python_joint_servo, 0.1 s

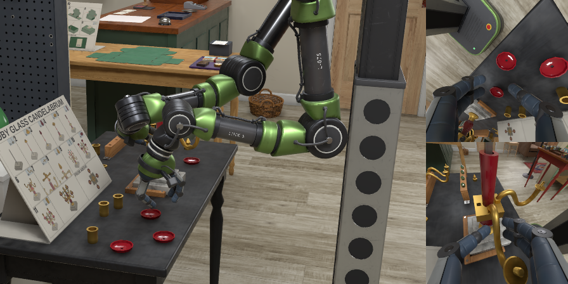R joints -45 31 54 -54 -101 -150, 484 -9 900, -29 -76 -58, -96 23 18, 18, tips 0 -19 145, 12 16 146, -12 16 147. L joints 21 -18 121 6 -75 -155, 377 268 856, -2 -39 -92, 77 58 -27, 37, tips 0 28 145, 12 -27 147, -12 -27 147. Torso joints 667. Base. Camera -25 1657 1491, 19 -93 -32, -98 -21 3
right.servo_j([-0.782, 0.545, 0.943, -0.944, -1.766, -2.621])
right.gripper.move(0.018)
right.move_thumb(0.000, -0.019, 0.145)
right.move_index(0.012, 0.016, 0.146)
right.move_middle(-0.012, 0.016, 0.147)
left.servo_j([0.359, -0.314, 2.112, 0.103, -1.303, -2.710])
left.gripper.move(0.037)
left.move_thumb(0.000, 0.028, 0.145)
left.move_index(0.012, -0.027, 0.147)
left.move_middle(-0.012, -0.027, 0.147)
torso.move(0.667)
base.move(0.000, 0.000, 0.000)

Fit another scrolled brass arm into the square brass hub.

right.gripper.move(0.024)
right.move_thumb(0.000, -0.022, 0.145)
right.move_index(0.012, 0.020, 0.146)
right.move_middle(-0.012, 0.021, 0.147)
left.move_thumb(0.000, 0.027, 0.145)
